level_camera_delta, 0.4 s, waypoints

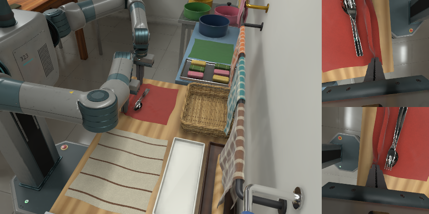R -144 775 847, -5 100 1, 97 5 -25, 2. L -87 776 1063, -5 100 1, -97 -5 25, 2. Base. Camera 1616, 2 67 75, 100 -3 0

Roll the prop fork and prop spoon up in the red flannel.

R511485492506500522503 L511483494506500522503 B500500500
